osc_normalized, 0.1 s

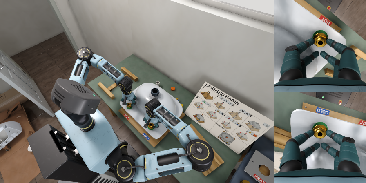R 354 -105 154, 0 0 -100, -25 97 0, 29, tips 19 -23 131, 19 22 131, -19 9 127, -19 -9 127. L 354 121 153, 0 0 -100, -52 85 0, 29, tips 18 23 130, 19 -23 131, -19 -10 127, -19 8 127. Base. Camera 82 -343 1013, 35 47 -81, 73 -68 -7

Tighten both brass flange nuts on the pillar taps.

[-0.017, 0.021, 0.002, -0.001, 0.001, 0.341, 0.26, 0.000, 0.006, 0.000, 0.000, 0.000, 0.000, 0.000, 0.015, 0.004, 0.000, -0.015, 0.004, -0.020, 0.012, 0.000, -0.002, 0.001, 0.325, 0.20, 0.000, 0.010, 0.000, 0.000, -0.011, -0.001, 0.000, -0.016, 0.004, 0.000, 0.016, 0.004, 0.000, 0.000, 0.000]
